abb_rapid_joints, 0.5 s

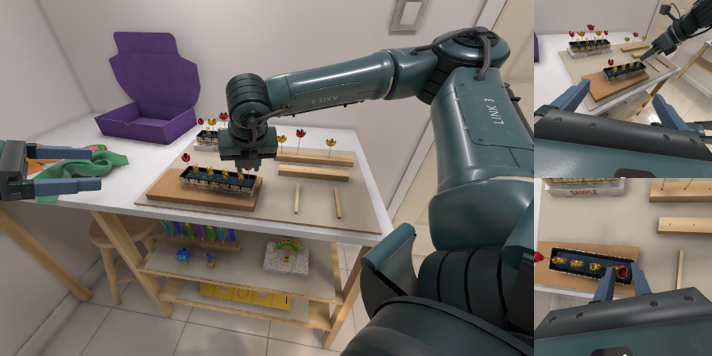R joints 125 53 -117 121 -101 81 94, 471 -257 901, 44 -21 -87, -46 -89 -2, 29. L joints 57 20 -25 85 -86 82 -41, 538 28 972, 7 -92 -38, -100 -7 0, 110. Torso joints 242. Base. Head -35 37. Camera 100 -50 1184, 65 -46 -60, -58 -82 0
T_ROB_R: MoveAbsJ [124.6,52.9,-117.4,120.7,-101.3,80.7,94.1], vmax, fine, tool0;
T_ROB_R: g_MoveTo 29.1;
T_ROB_L: MoveAbsJ [57.2,19.6,-25.4,85.3,-85.8,81.7,-40.9], vmax, fine, tool0;
T_ROB_L: g_MoveTo 110.0;
Set_torso [241.7];
Set_base [0.0,0.0,0.0];
Set_head [-35.3,36.9];

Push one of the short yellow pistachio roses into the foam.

T_ROB_R: MoveAbsJ [125.4,52.9,-116.7,120.3,-100.2,81.5,93.3], vmax, fine, tool0;
T_ROB_R: g_MoveTo 44.5;
Set_base [0.0,0.2,0.0];
